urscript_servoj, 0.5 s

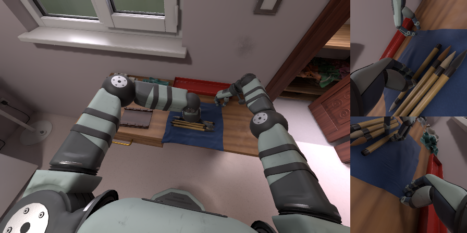R joints 86 4 38 14 21 -66 -103, 655 -158 814, -4 -13 -99, 25 96 -14, 10, tips 13 28 105, 18 50 106, 4 50 105, -11 51 102. L joints 96 6 69 90 60 31 -16, 531 -22 815, 1 1 -100, -99 14 -1, 7, tips 13 -30 104, 18 -49 105, 4 -48 105, -10 -45 102. Torso joints 685. Base. Head 10 55. Camera 126 12 1408, 56 10 -82, 17 -98 0
servoj([1.5037, 0.0705, 0.6599, 0.2525, 0.3730, -1.1439, -1.8025]) # right
rq_move(224) # right
set_thumb([0.013, 0.028, 0.105]) # right
set_index([0.018, 0.050, 0.106]) # right
set_middle([0.004, 0.050, 0.105]) # right
set_ring([-0.011, 0.051, 0.102]) # right
servoj([1.6734, 0.1031, 1.2015, 1.5756, 1.0512, 0.5407, -0.2755]) # left
rq_move(234) # left
set_thumb([0.013, -0.030, 0.104]) # left
set_index([0.018, -0.049, 0.105]) # left
set_middle([0.004, -0.048, 0.105]) # left
set_ring([-0.010, -0.045, 0.102]) # left
set_torso([0.685])
set_base([0.000, 0.000, 0.0000])
set_head([0.1753, 0.9609])

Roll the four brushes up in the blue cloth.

servoj([1.5018, 0.0701, 0.6573, 0.2507, 0.3682, -1.1447, -1.7985]) # right
rq_move(223) # right
set_thumb([0.012, 0.028, 0.105]) # right
set_index([0.018, 0.051, 0.106]) # right
servoj([1.6764, 0.1061, 1.2050, 1.6204, 1.0770, 0.5494, -0.2334]) # left
rq_move(255) # left
set_thumb([0.014, -0.040, 0.101]) # left
set_index([0.017, -0.044, 0.104]) # left
set_middle([0.004, -0.045, 0.104]) # left
set_ring([-0.010, -0.044, 0.101]) # left
